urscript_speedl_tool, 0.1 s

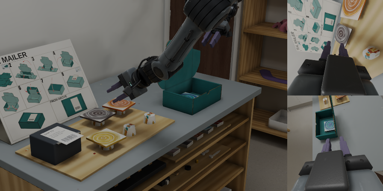R 292 503 1947, -50 62 -61, -77 1 64, 31. L -99 568 1469, -68 59 43, 50 81 -31, 30. Base. Camera 1548, 0 36 93, 100 -1 0

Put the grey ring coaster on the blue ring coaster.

speedl(in_tool([0.000, 0.000, 0.000, 0.00, 0.00, 0.00]), a=5) # right
rq_move(172) # right
speedl(in_tool([0.001, 0.107, 0.097, 0.00, 0.00, 0.00]), a=5) # left
rq_move(174) # left
set_base([0.000, 0.000, 0.00])
